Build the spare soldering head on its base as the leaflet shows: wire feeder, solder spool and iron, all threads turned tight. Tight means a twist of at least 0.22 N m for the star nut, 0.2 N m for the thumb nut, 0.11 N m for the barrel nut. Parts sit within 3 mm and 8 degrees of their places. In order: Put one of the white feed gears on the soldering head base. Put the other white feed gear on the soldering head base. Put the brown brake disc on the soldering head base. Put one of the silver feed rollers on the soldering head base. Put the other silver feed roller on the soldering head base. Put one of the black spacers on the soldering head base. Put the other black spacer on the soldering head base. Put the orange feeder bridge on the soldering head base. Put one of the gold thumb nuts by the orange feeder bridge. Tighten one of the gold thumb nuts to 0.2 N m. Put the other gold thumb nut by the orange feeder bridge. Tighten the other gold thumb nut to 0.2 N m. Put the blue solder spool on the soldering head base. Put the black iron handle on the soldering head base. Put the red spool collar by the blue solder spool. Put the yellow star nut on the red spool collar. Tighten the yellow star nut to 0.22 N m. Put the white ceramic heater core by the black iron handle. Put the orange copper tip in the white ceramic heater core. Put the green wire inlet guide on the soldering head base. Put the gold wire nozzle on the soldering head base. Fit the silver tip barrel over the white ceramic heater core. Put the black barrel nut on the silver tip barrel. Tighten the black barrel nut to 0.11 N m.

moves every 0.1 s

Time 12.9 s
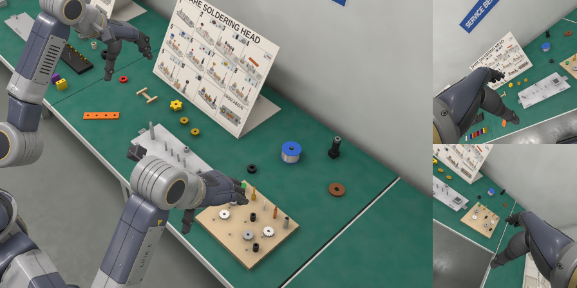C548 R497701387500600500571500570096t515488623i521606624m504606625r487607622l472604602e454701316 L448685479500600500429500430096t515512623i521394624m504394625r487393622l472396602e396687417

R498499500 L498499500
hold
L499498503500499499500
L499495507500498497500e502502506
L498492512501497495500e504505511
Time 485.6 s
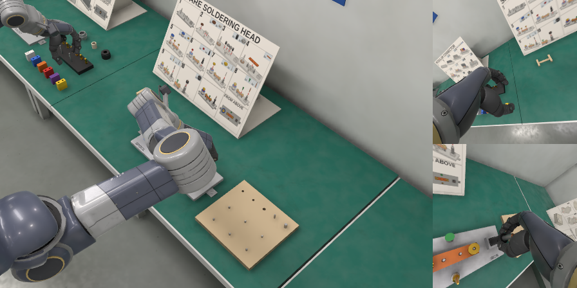C548 R488750460500600500600500496017t515530624i524561625m506564625r490542556l478542551e486671392 L389726541500600499448499415048t515485624i524422625m506422625r490460566l479461560e300677492

R500499498500524500500
R500499499500547500500e486514534
R499500500500554500500t501520494i498490497m500489496r500501499
R499500499500550500500t502522492i498489496m500489495
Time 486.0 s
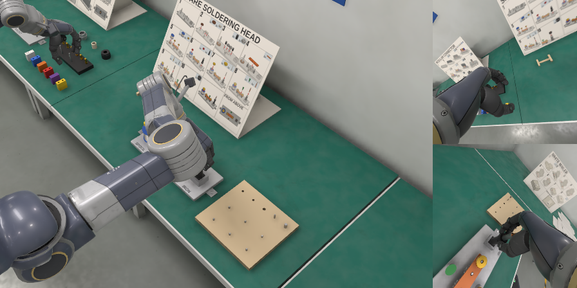C548 R488750460500600500576501435017t515530624i524561625m506564625r490542556l478542551e482676403 L389726541500600499448499415048t515485624i524422625m506422625r490460566l479461560e300677492

R499500498500530500500
R500499498500510500500
Rt502519494i498491497m500490496
Rt501515496i498493498m500492497
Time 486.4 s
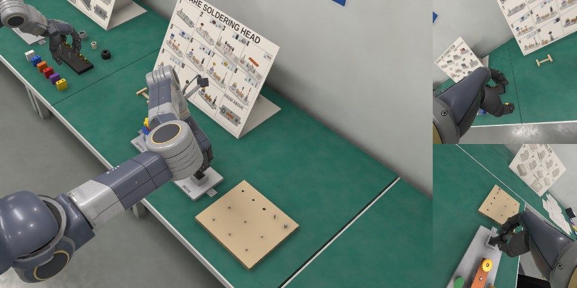C548 R488750460499600500563500423017t515530624i524561625m506564625r490543556l478542551e480680407 L389726541500600499448499415048t515485624i524422625m506422625r490460566l479461560e300677492

hold
hold
Rt502516495
R500499499
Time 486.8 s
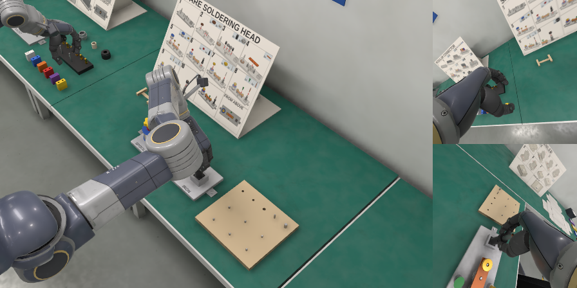C548 R488750460500600500564500423018t514530624i524561625m506564625r490543556l478542551e480680407 L389726541500600499448499415048t515485624i524422625m506422625r490460566l479461560e300677492

hold
hold
Rt502512497i499494499m500494498
Rt501504499i500498499m500498499
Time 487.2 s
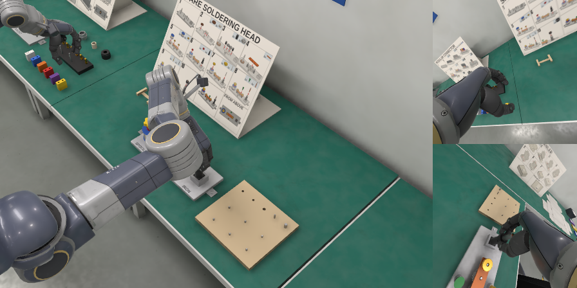C548 R488750460500600500564500423018t514530624i524561626m506564625r490543556l478542551e480680407 L389726541500600499448499415048t515485624i524422625m506422625r490460566l479461560e300677492

Rt500499500i500501500m500501500
Rt500498500i500502500m500502500
Rt500497500i500503500m500503500
Rt500496500i500504500m500504500
Ri499507500m500504500r500498504l500498504
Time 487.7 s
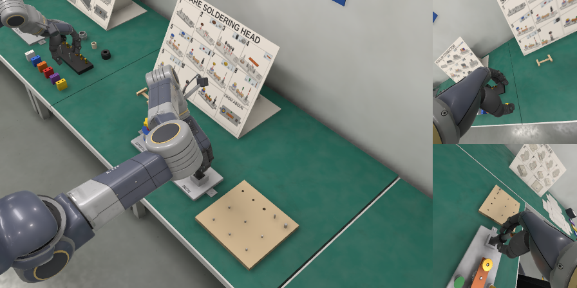C548 R488750460500600500564500423027t514525624i524565625m506568625r490543556l478542551e480680407 L389726541500600499448499415048t515485624i524422625m506422625r490460566l479461560e300677492

Ri499505500m500502500r500499503l500499503
R500500499t501499500r500498507l501498506
Rm501500500r500499504
Rl500500503
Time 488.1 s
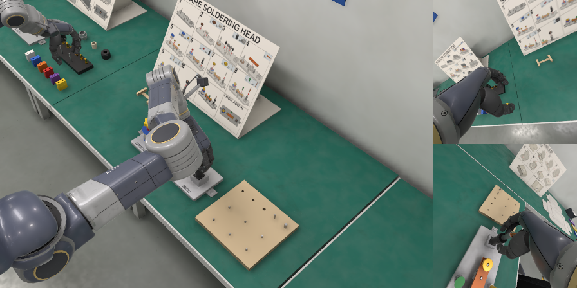C548 R488750460500600500564500423031t515524624i523569625m506570625r490540562l479539557e480680407 L389726541500600499448499415048t515485624i524422625m506422625r490460566l479461560e300677492

Rr500500502l500500502
R500499498500496500500r500500502l500500502
R500499498500478500500e504488491
R500499499500460500500r500500502
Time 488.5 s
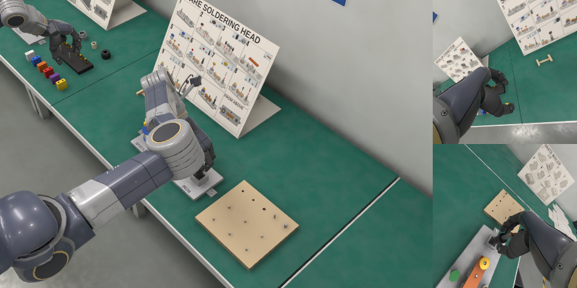C548 R488750460499600500580500440031t515524624i523569625m507570625r490540564l479539559e481678405 L389726541500600499448499415048t515485624i524422625m506422625r490460566l479461560e300677492

R500500498500452500500r500500502e513483473
R500500498501450500500
R500499498501450500500e514484462
R500499499500450500500
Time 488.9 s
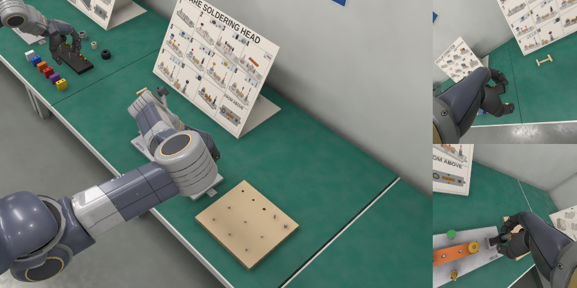C548 R488750460500600499599500513031t515524624i523569625m507570625r490540566l479539559e487670391 L389726541500600499448499415048t515485624i524422625m506422625r490460566l479461560e300677492

R500499499500450500500e512491457
R499499499501451501500
R500499498501454501500e512510455
R500500498501457500500
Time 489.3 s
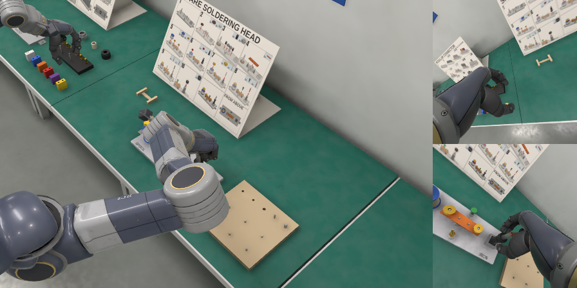C548 R488750460500600499564501577031t515524624i523569625m507570625r490540566l479539559e492669371 L389726541500600499448499415048t515485624i524422625m506422625r490460566l479461560e300677492

R501500499501461500500
R501499500500466501500
R501498500501469501500
R501499500501470500500
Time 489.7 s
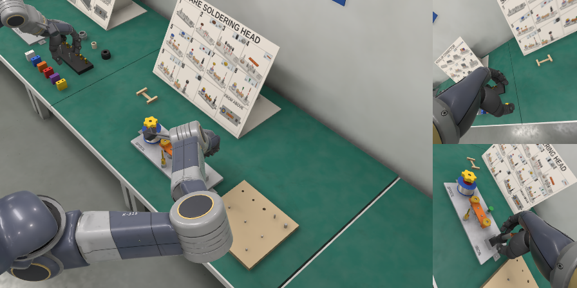C548 R488750460500600499517501598031t515524624i523569625m507570625r490540566l479539559e495675361 L389726541500600499448499415048t515485624i524422625m506422625r490460566l479461560e300677492

R501500499501469500500e506541490
R500500499500468500500e506554494
R500500499500467500500
R500500498500463500500
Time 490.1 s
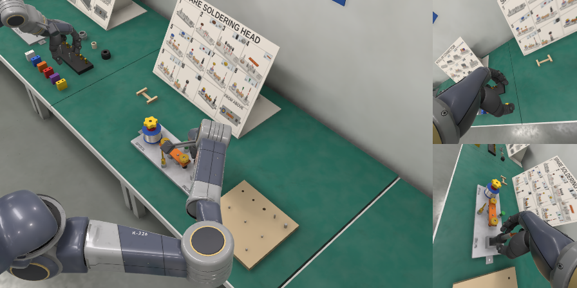C548 R488750460500600499468501595031t515524624i523569625m507570625r490540566l479539559e497694358 L389726540500600499448499415048t515485624i524422625m506422625r490460566l479461560e300676492

R500500499500458500500
R500500500500453499500e498512538
R499500499500450499500
R500498499500450500500e491498552
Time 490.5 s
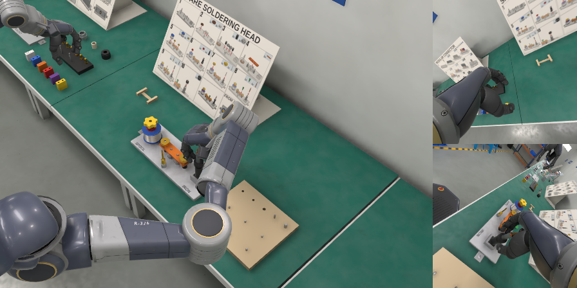C548 R488750460500600500413500550031t515524624i523569625m507570625r490540566l479539559e495701373 L389726541500600499448499415048t515485624i524422625m506422625r490460566l479461560e300677492

R500499499500451500500
R499499499500467499500
R499499499500487499500
hold
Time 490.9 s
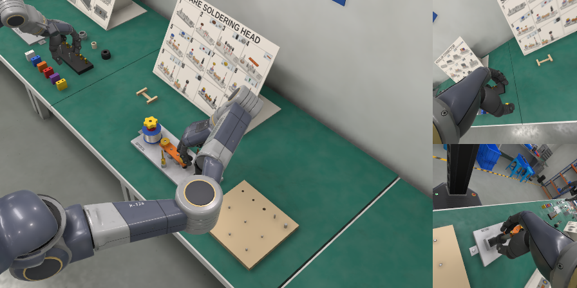C548 R488750460500600501401500512031t515524624i523569625m507570625r490540566l479539559e491699388 L389726541500600499448499415048t515485624i524422625m506422625r490460566l479461560e300677492

hold
hold
hold
Rt500505500i500495500m500495500
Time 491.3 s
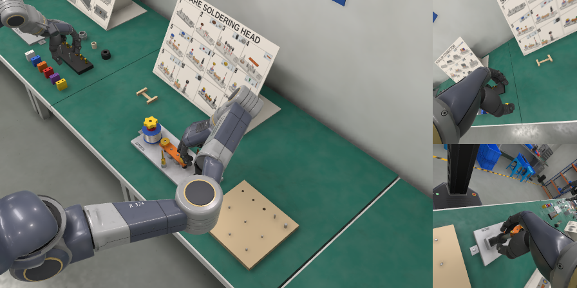C548 R488750460500600501401500512031t515524624i523569625m507569625r490540566l479539559e491699388 L389726541500600499448499415048t515485624i524422625m506422625r490460566l479461560e300677492

hold
Ri500495500
Rt500504500i500495500m500495500
Rt500499500i500495500m500495500
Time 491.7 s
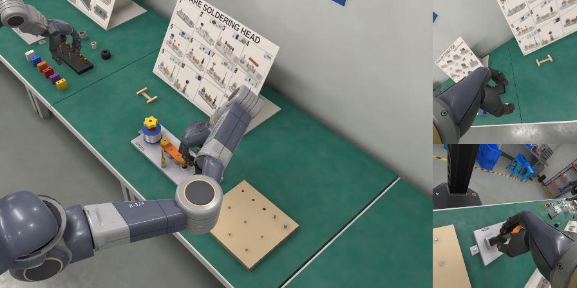C548 R488750460500600500401500512021t515528625i524564626m507564625r490540566l479539559e491699388 L389726541500600499448499415048t515485624i524422625m506422625r490460566l479461560e300677492

R500500499500499500500i500499500m500498500
Rt501510497i499496498m499497498r500500499
R500500499500501500500t502521494i499493497m499495497r500500497l500500497
R500500498500501500500t503527491i498489496m499491495l501500497
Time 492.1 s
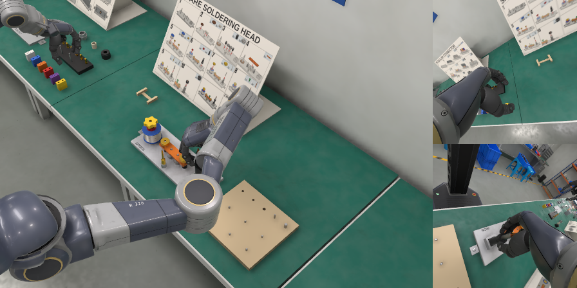C548 R488750460500600500401500512018t515530624i524563625m506563625r490540564l479539558e491699389 L389726541500600499448499415048t515485624i524422625m506422625r490460566l479461560e300677492

R499499498500503500500t502524492m500490496r500500497
R499499499500523500500i498488496r500500497l501501498e508501476
R500499499500541500500l500500498
R500499497501530500500r500500497l500500498
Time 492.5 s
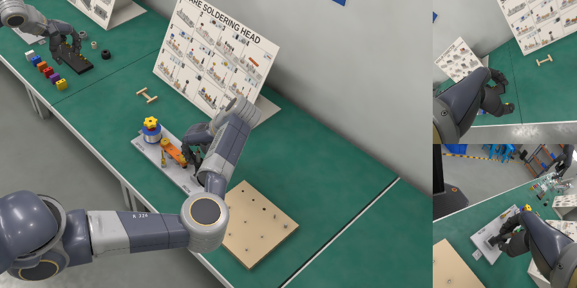C548 R488750460501600500412501548018t513530624i524562625m507563625r490540561l479540555e494700378 L389726541500600499448499415048t515485624i524422625m506422625r490460566l479461560e300677492

Rt504522492m499489495r500500497l500500498
R500499500500502500500
Rt506522492m499488495r500501497l500501498
hold
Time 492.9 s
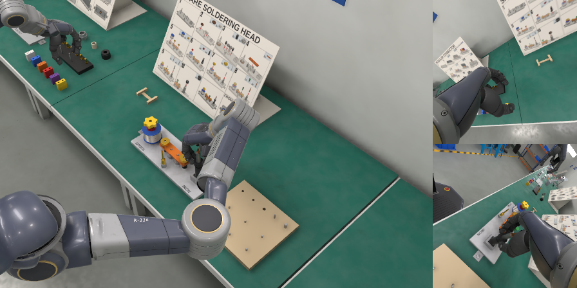C548 R488750460501600500414501552017t513530624i524562625m506563625r491541558l479540553e495701375 L389726541500600499448499415048t515485624i524422625m506422625r490460566l479461560e300677492

hold
Rt506522492r499501499l500501499
R499499499500503500500
R499499499500516500500e503497486
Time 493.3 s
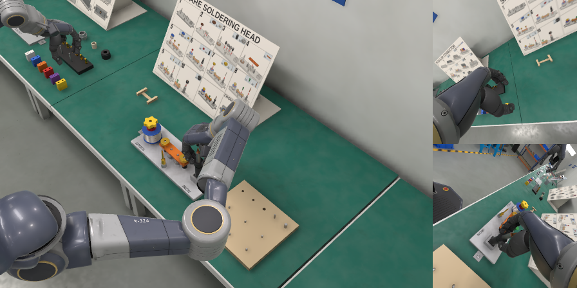C548 R488750460501600500417501556018t513530624i524562625m506563625r490542557l478542551e495701375 L389726541500600499448499415048t515485624i524422625m506422625r490460566l479461560e300677492

R500499499500530500500r500501499
R500499498501536500500
R500500498501535500500e502491473
R499499499501522500500
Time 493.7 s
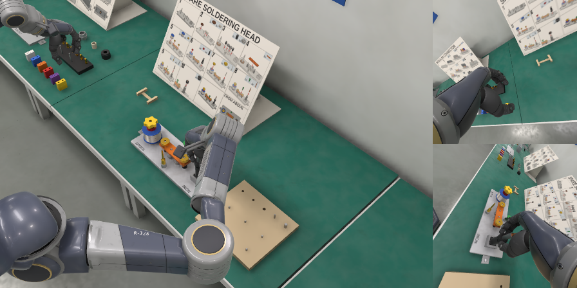C548 R488750460501600500453501589017t512531623i524561625m506564625r490542556l478542551e496698362 L389726540500600499448500415048t515485624i524422625m506422625r490460566l479461560e300677492

hold
Rt508522493r500501500
hold
R500499499500503500500t509523492m500487494
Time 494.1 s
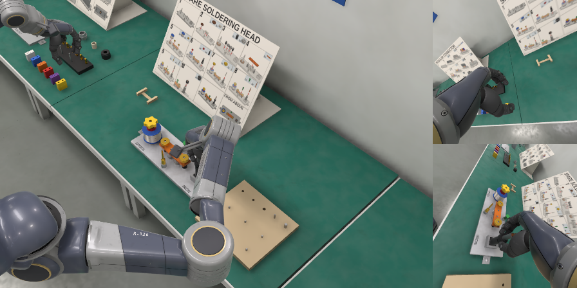C548 R488750460501600500456500590017t512530624i524561625m506564625r490543556l478542551e496697361 L389726541500600499448499415048t515485624i524422625m506422625r490460566l479461560e300677492

R500500499500517500500
R501500499500530500500
R501499499500534500500e499468495
R500499499500534500500t510523492
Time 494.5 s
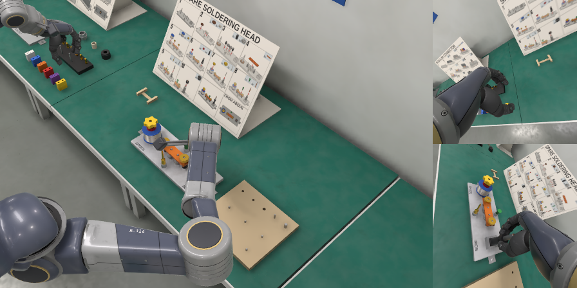C548 R488750460501600500497500600016t516531624i523558624m507564625r490543556l478542551e496689357 L389726540500600499448500415048t515485624i524422625m506422625r490460566l479461560e300677492

R500499499500524500500i498493498m499486494
Rt503521493m499484494
Rt494513495i500495499m499488496
Rm499490496
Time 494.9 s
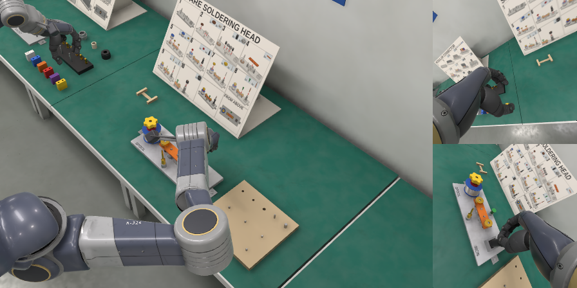C548 R487750461500600500512500599000t524546620i523556624m507559624r490543556l478542551e496682359 L389726541500600499448499415048t515485624i524422625m506422625r490460566l479461560e300678492

R500499498500500500500t494509496i499492497m499490496
Rt494510496m499489496
Ri498492497
hold
Rt495511495i499491497m499489495
